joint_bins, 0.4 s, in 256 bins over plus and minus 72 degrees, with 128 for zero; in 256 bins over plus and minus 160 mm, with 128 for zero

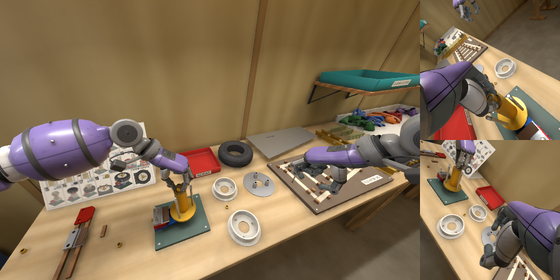R joints 92 84 -63 122 98 -61 -8, 419 -263 1067, 0 0 -100, 71 71 0, 20, tips 17 23 106, 17 71 107, 6 43 74, -10 40 66. L joints 102 53 -83 107 105 -60 -36, 455 109 1006, 0 0 -100, -12 99 0, 11, tips 17 -35 124, 24 -60 126, 6 -61 126, -10 -40 59. Torso joints 465. Base. Head 1 33. Camera 160 2 1373, 84 2 -54, 2 -100 0

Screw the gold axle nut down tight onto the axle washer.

128 128 128 128 128 128 128 53 128 128 128 128 128 128 128 128 128 128 128 128 131 102 128 91 150 78 47 0 127 128 127 128 128 128 128 128 128 128 127 126 128 128 128 128 128 128
